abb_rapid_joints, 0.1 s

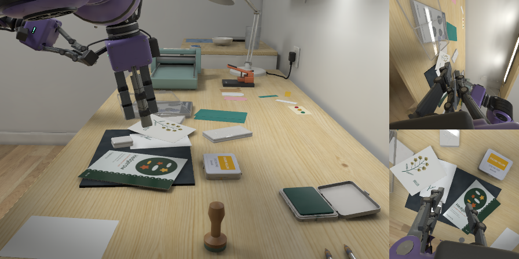R joints 126 103 -82 125 92 -82 79, 547 -307 100, 17 -8 -98, -48 -88 -1, 62. L joints 112 81 -66 139 -134 40 -22, 574 -37 185, 55 -70 -45, 42 -23 88, 5. Torso joints 224. Camera 93 -926 337, 66 67 -34, 71 -70 1
T_ROB_R: MoveAbsJ [125.6,103.2,-81.7,124.5,91.8,-82.1,79.1], vmax, fine, tool0;
T_ROB_R: g_MoveTo 61.5;
T_ROB_L: MoveAbsJ [112.2,81.4,-66.2,139.3,-134.1,40.5,-21.7], vmax, fine, tool0;
T_ROB_L: g_MoveTo 4.6;
Set_torso [223.8];

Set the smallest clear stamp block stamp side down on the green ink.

T_ROB_R: MoveAbsJ [124.9,98.7,-80.5,128.1,89.9,-82.6,86.2], vmax, fine, tool0;
T_ROB_L: g_MoveTo 6.8;
